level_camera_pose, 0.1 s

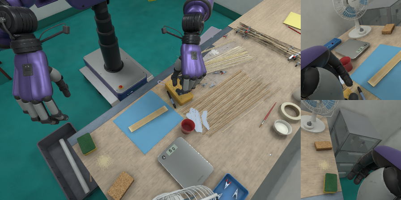R -365 636 389, 9 100 4, 7 4 -100, 88, tips 26 25 218, 37 139 219, 7 139 219, -22 140 212, -48 143 191. L 144 770 575, -25 96 -15, -25 8 96, 9, tips 30 -56 195, 30 -107 198, 11 -76 129, -17 -70 115, -37 -68 104. Camera 866, 0 84 54, 100 0 0
R409659347509600504507504400088t500500500i500500500m500500500r500500500l500500500 L536692394475596485475508596009t500500500i500500500m500500500r500500500l500500500

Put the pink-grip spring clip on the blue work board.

R409659347508600504507503400088 L545693403478597491487507599007t499498500i500504500m500500501r500500501
